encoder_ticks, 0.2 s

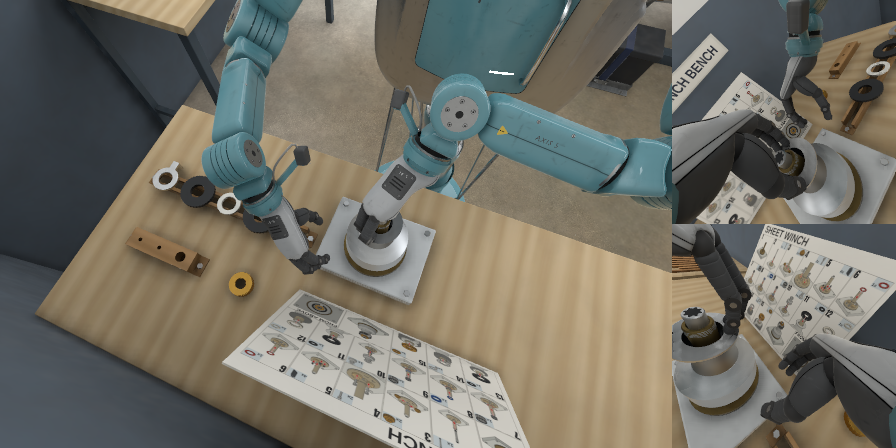R joints 37 30 -35 83 66 -72 7, 478 -147 123, -37 32 -87, 86 47 -20, 55, tips 15 12 125, 22 82 126, 5 82 126. L joints 64 12 -82 105 29 -85 69, 421 -53 189, 0 0 -100, -94 34 0, 50, tips 15 -14 124, 21 -79 125, 4 -79 125. Torso joints 438. Base. Camera 643 -20 725, -32 -17 -93, -39 92 -4
2468,2387,1650,2995,2795,1234,2125,55,15,12,125,22,82,126,5,82,126,2775,2181,1111,3246,2375,1086,2829,50,15,-14,124,21,-79,125,4,-79,125,438,0,0,2048

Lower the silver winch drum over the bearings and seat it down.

2469,2386,1650,2992,2796,1233,2124,55,15,11,125,22,82,126,5,82,126,2763,2182,1102,3234,2360,1102,2831,48,16,-17,124,21,-79,125,4,-79,125,438,0,0,2048
